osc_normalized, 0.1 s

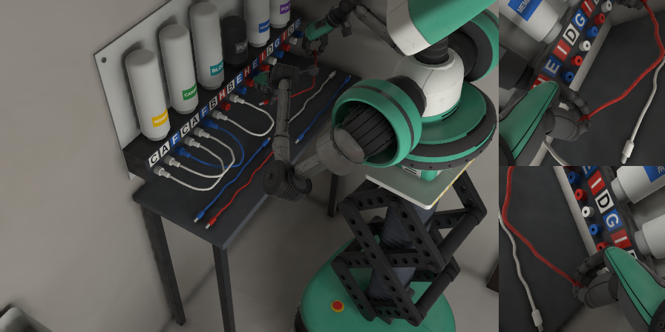R 555 -278 107, 10 -14 -98, 72 69 -3, 6, tips 15 35 124, 24 55 126, 6 56 126, -10 43 56, -22 41 51. L 510 12 106, 12 3 -99, -89 44 -9, 6, tips 15 -36 125, 25 -57 126, 6 -58 126, -10 -42 56, -22 -42 51. Base. Camera -391 1025 1241, 48 -49 -73, -73 -68 -3

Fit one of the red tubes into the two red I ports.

[0.005, 0.037, 0.040, -0.017, 0.016, 0.168, 1.00, 0.000, 0.000, 0.000, 0.000, 0.000, 0.000, 0.000, 0.000, 0.000, 0.000, 0.000, 0.000, 0.000, 0.000, 0.000, 0.011, -0.035, 0.040, -0.013, -0.018, -0.161, 1.00, 0.000, 0.000, 0.000, 0.000, 0.000, 0.000, 0.000, 0.000, 0.000, 0.000, 0.000, 0.000, 0.000, 0.000, 0.000, 0.000, 0.000, 0.000]
